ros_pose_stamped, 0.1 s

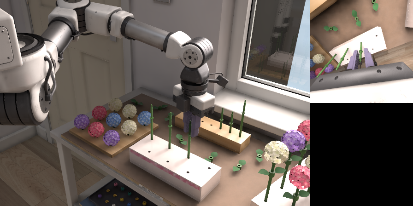R 646 -61 914, 0 1 -100, 0 -100 -1, 18. Base. Camera 120 -595 1408, 53 70 -48, 80 -60 0
pose: {position: {x: 0.6465, y: -0.0609, z: 0.9145}, orientation: {x: -1.000, y: 0.000, z: 0.000, w: 0.004}}
gripper: {position: 0.0180}
base: {forward: 0.0000, left: 0.0000, turn_left: 0.000}

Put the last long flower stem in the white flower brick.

pose: {position: {x: 0.6465, y: -0.0608, z: 0.9205}, orientation: {x: -1.000, y: 0.000, z: 0.000, w: 0.004}}
